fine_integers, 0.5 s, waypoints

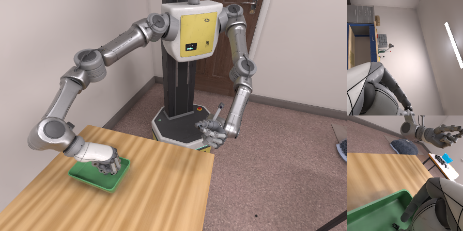R 605 -603 726, 9 0 -100, 28 96 3, 6, tips 16 34 135, 17 67 135, 7 47 80, -11 44 71. L 700 -312 904, 6 -79 62, -100 -7 0, 0, tips 17 -39 134, 18 -62 135, 7 -49 68, -11 -47 60. Camera 1016 -536 1273, -70 30 -64, 40 92 -1
60510,-60307,72645,4335,30180,253,632,1585,3435,13457,1655,6672,13545,696,4704,8049,-1064,4363,7106,70010,-31193,90364,7407,-6889,15154,0,1669,-3909,13383,1762,-6162,13477,725,-4881,6777,-1081,-4698,6030

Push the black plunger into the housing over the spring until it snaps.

60554,-60207,71797,4337,30176,252,678,1590,3411,13461,1662,6740,13573,689,4696,8030,-1063,4361,7086,70014,-31189,90359,7406,-6888,15156,0,1569,-7311,11783,2443,-2699,11491,721,-4880,6763,-1080,-4639,6042
